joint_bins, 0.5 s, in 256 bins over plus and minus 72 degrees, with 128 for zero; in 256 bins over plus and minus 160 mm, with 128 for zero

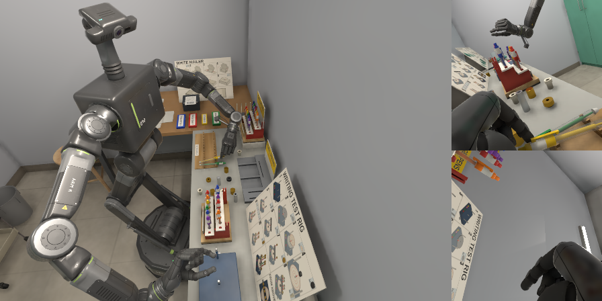R joints 39 71 -84 68 -136 -84 139, 458 -430 235, 97 21 16, -26 87 42, 9, tips 15 30 124, 16 64 125, 6 44 74, -10 41 66, -21 39 60. L joints 26 57 -59 87 131 -58 -86, 308 196 49, -23 -43 -87, -20 90 -39, 3, tips 15 -33 124, 16 -59 126, 6 -43 72, -10 -41 65, -21 -39 58. Torso joints 385. Base. Camera 599 -689 928, -21 71 -67, 97 25 -4

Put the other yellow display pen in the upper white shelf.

128 128 128 128 128 128 128 25 128 128 128 128 128 128 128 128 128 128 128 128 128 128 128 132 130 125 134 121 129 137 3 128 128 128 128 128 128 128 128 128 128 128 128 128 128 128 128 128 128 128
